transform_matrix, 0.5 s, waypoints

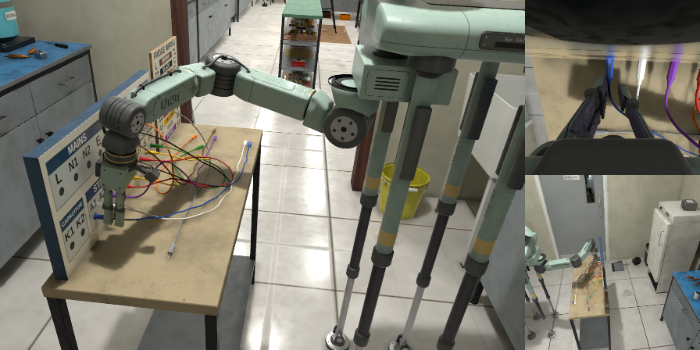R 750 266 849, 18 1 -98, 3 -100 0, 19. Base. Camera 365 1019 1410, 6 -87 -49, -99 -10 4
matrix: 0.983 0.030 0.179 0.750 0.029 -1.000 0.009 0.266 0.180 -0.003 -0.984 0.849; gripper: 0.019
base: 0.000 0.000 0.000

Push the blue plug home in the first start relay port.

matrix: 0.976 -0.001 0.219 0.737 -0.001 -1.000 0.003 0.269 0.219 -0.003 -0.976 0.864; gripper: 0.018
base: 0.001 0.000 -0.002
